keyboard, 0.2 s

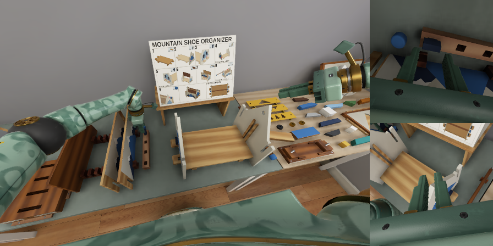R 338 267 343, -63 65 42, 56 0 83, 12. L -231 541 399, -6 100 -2, 19 -1 -98, 38. Base. Camera 628, 0 78 62, 100 0 0

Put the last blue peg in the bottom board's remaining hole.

L> a1 f10 j1
